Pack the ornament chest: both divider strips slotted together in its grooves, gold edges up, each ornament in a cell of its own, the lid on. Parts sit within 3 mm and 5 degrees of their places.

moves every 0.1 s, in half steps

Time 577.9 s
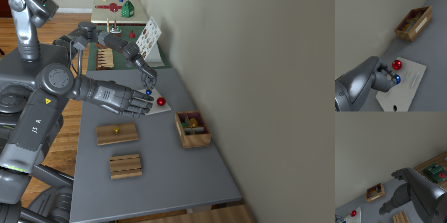C536 R480596401532554577591504459096t515488623i521606624m504606625r487607622l472604602e418618316 L489670535500600500401500516000t515464623i517444624m507456567r490458559l479459554e399616586

L567472400500526500500
L569476399500526500500e616544468
L569478399500526500500e614534459
L568480397500526500500e613528451
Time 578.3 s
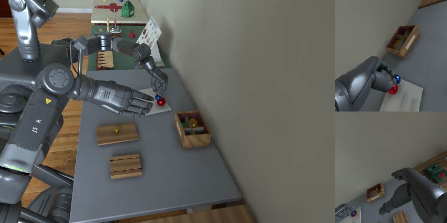C536 R480596401532554577591504459096t515488623i521606624m504606625r487607622l472604602e418618316 L502665516499600500406499534000t515464623i517444624m507456567r490458559l479459554e421625580

L565484397500526500500e609528441
L567486395499526498500e604520435
L568486397500526497500
L567490400500526497500
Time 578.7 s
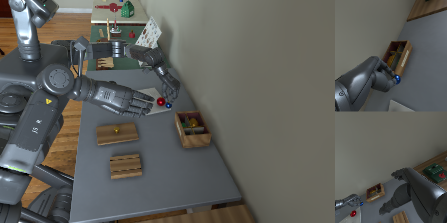C536 R480596401532554577591504459096t515488623i521606624m504606625r487607622l472604602e418618316 L515663495499600500413499550000t515464623i517444624m507456567r490458559l479459554e442629568

L566494398499528498500
L566496398499528498500
L566498398499526498500
L563500403500524500500
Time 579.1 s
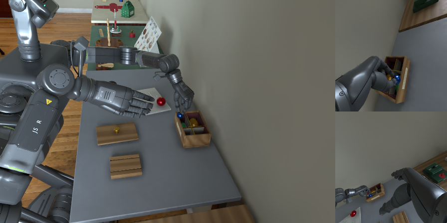C536 R480596401532554577591504459096t515488623i521606624m504606625r487607622l472604602e418618316 L527662477499600500423500563000t515464623i517444624m507456567r490458559l479459554e458630550

L555504414500522500500
L544504432500518497500
L531506452500512497500
L516504475499506498500
